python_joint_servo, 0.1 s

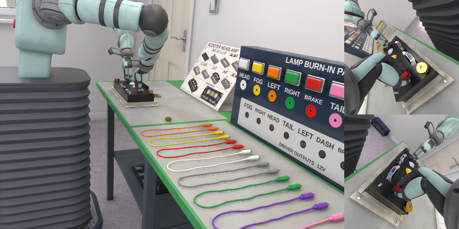R joints 81 55 -94 114 94 -34 -6, 391 -59 69, 0 0 -100, 6 100 0, 7, tips 12 30 104, 18 48 105, 3 50 105. L joints 107 60 -135 114 -10 16 73, 393 156 67, 0 0 -100, 1 100 0, 17, tips 13 -23 104, 17 -53 105, 4 -53 105. Torso joints 245. Base. Camera 14 -1279 381, 39 87 -31, 92 -39 7
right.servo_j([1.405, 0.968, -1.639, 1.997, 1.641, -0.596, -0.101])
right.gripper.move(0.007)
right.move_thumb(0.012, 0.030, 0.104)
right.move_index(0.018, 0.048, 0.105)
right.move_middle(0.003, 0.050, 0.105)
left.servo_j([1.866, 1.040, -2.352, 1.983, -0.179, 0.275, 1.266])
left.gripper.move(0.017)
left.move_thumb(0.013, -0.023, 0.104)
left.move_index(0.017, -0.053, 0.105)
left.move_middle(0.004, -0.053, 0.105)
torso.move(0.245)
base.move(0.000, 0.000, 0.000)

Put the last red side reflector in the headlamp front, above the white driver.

right.gripper.move(0.000)
right.move_thumb(0.015, 0.046, 0.098)
right.move_index(0.017, 0.037, 0.101)
right.move_middle(0.003, 0.046, 0.103)
left.gripper.move(0.020)
left.move_index(0.017, -0.055, 0.105)
left.move_middle(0.004, -0.056, 0.105)
